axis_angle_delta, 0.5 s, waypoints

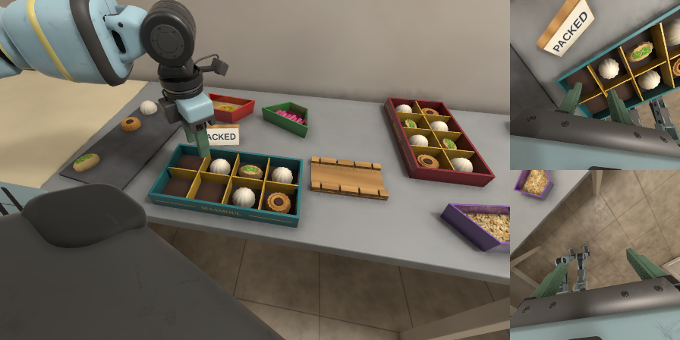R 397 -345 274, 0 0 -100, 0 -100 0, 110. L 421 356 86, 1 1 -100, -31 -95 -1, 48. Base. Camera 194 46 405, 55 39 -74, 58 -81 0

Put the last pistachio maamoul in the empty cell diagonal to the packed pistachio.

right position: 0.0 0.0 0.0
left position: -10.6 16.7 0.2; rotation: 0.03 0.01 1.00 10.4
base: 0.0 0.0 0.0
